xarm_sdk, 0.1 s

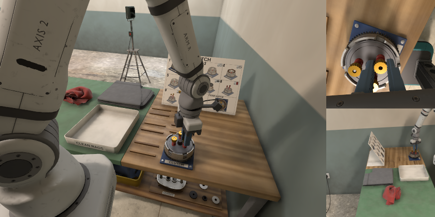R 235 -361 924, 0 -1 -100, -99 -13 0, 19. Base. Camera -155 -242 1333, 82 -7 -57, -7 -100 3
arm.set_servo_cartesian([235.3, -361.1, 924.0, 179.9, -0.4, -82.5])
arm.set_gripper_position(148)
base.move(0.0, 0.0, 0.0)

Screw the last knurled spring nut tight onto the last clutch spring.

arm.set_servo_cartesian([235.5, -362.5, 923.1, 180.6, -0.1, -111.0])
arm.set_gripper_position(3)
base.move(-0.2, 0.0, 0.0)
